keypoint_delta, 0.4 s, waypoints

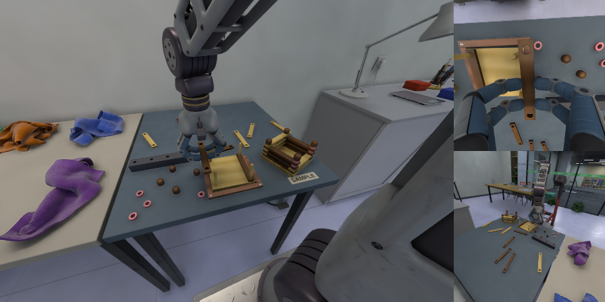R -68 285 332, 0 100 1, -97 0 -24, 14, tips 19 -16 129, 18 14 129, -18 15 129, -18 -16 129. Base. Head -20 39. Camera 375, 0 63 78, 100 0 0

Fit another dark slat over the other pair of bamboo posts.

R500505500487500495515500502t500504498i500493496m500491496r500509496 B500500500
